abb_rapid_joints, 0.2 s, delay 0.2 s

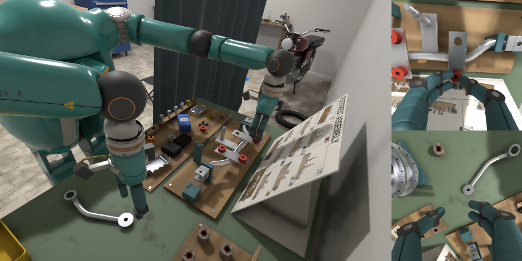R joints 106 56 -91 89 104 -78 -102, 521 -173 968, 0 1 -100, -90 44 1, 43, tips 0 -31 146, 12 29 146, -12 29 147. L joints 89 41 -57 43 78 -95 -71, 639 267 948, 1 0 -100, 0 100 0, 12, tips 0 14 145, 12 -14 147, -12 -15 147. Torso joints 471. Base. Camera 748 -351 1346, -40 71 -57, 83 54 9
T_ROB_R: MoveAbsJ [105.7,56.5,-91.4,88.8,104.4,-78.1,-102.1], vmax, fine, tool0;
T_ROB_R: g_MoveTo 43.0;
T_ROB_R: Set_thumb [0.0,-30.7,145.8];
T_ROB_R: Set_index [11.5,29.4,146.2];
T_ROB_R: Set_middle [-11.5,29.5,146.6];
T_ROB_L: MoveAbsJ [89.0,40.9,-56.8,42.9,77.7,-94.8,-71.3], vmax, fine, tool0;
T_ROB_L: g_MoveTo 11.7;
T_ROB_L: Set_thumb [0.0,14.2,145.4];
T_ROB_L: Set_index [11.5,-14.4,146.6];
T_ROB_L: Set_middle [-11.5,-14.8,146.5];
Set_torso [470.5];
Set_base [0.0,0.0,0.0];

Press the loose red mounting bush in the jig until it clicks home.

T_ROB_R: g_MoveTo 43.1;
T_ROB_R: Set_thumb [0.0,-30.6,145.9];
T_ROB_R: Set_index [11.5,29.2,146.2];
T_ROB_R: Set_middle [-11.5,29.4,146.6];
T_ROB_L: MoveAbsJ [88.8,40.9,-56.8,42.8,77.6,-94.6,-71.3], vmax, fine, tool0;
T_ROB_L: g_MoveTo 0.0;
T_ROB_L: Set_thumb [0.0,2.5,141.4];
T_ROB_L: Set_index [11.5,-4.7,144.0];
T_ROB_L: Set_middle [-11.5,-5.1,144.0];
